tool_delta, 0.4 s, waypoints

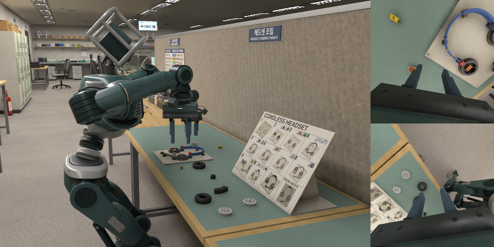R -14 278 1069, 0 100 0, -100 0 4, 39. L 36 436 1787, 0 100 -1, -78 0 -63, 49. Base. Camera 517, 0 21 98, 100 0 0

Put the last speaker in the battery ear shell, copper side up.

R500500500 L454440530501500483500 B500500500
